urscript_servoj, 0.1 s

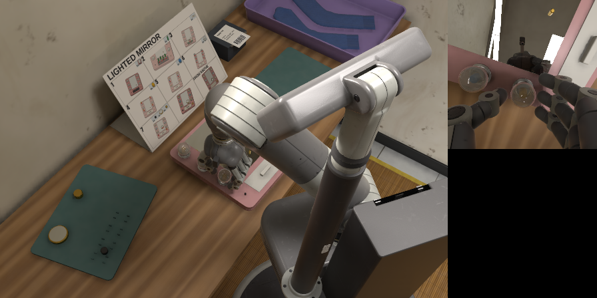R joints -82 35 -56 135 42 42 104, 379 193 66, 0 0 -100, -64 -77 0, 46, tips 0 -36 176, 30 33 178, 0 34 178, -30 33 178. Torso joints 734. Base. Camera -357 430 1270, 55 -18 -81, -31 -95 0
servoj([-1.4241, 0.6049, -0.9756, 2.3531, 0.7267, 0.7331, 1.8112])
rq_move(177)
set_thumb([0.000, -0.036, 0.176])
set_index([0.030, 0.033, 0.178])
set_middle([0.000, 0.034, 0.178])
set_ring([-0.030, 0.033, 0.178])
set_torso([0.734])
set_base([0.000, 0.000, 0.0000])

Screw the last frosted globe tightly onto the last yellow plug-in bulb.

servoj([-1.3266, 0.5294, -0.8554, 2.3558, 0.6204, 0.6521, 1.4538])
set_thumb([0.000, -0.036, 0.175])
set_base([0.000, 0.000, 0.0001])
